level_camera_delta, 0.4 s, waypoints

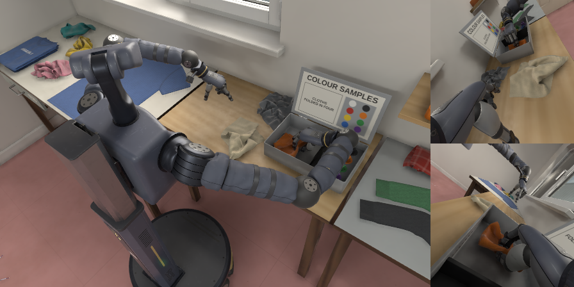R 236 977 805, -26 94 22, -72 -35 61, 0, tips 17 43 122, 23 58 125, 7 58 125, -10 43 56, -22 42 51. L -84 884 1053, 0 100 -1, -99 0 17, 72, tips 15 12 123, 15 -106 124, 6 -43 74, -10 -40 66, -21 -39 59. Base. Camera 1006, -8 75 66, 99 11 0

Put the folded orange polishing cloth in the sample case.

R508499493491500489499t501515494i498492497m499490495r500500501l500500500 L500500500500500500499t500500500i500501500m500500500r500500500l500500500 B500500500
